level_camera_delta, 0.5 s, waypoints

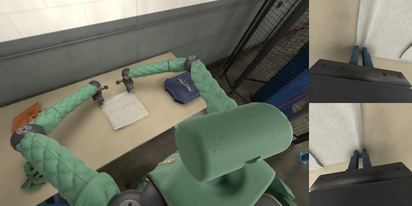R -145 1012 818, -1 100 0, -56 0 83, 12. L -359 1012 672, 0 100 1, 56 0 -83, 12. Base. Camera 1828, 7 82 57, 100 -9 0

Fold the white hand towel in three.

R504504496500500500494 L502504495499500500494 B500500500
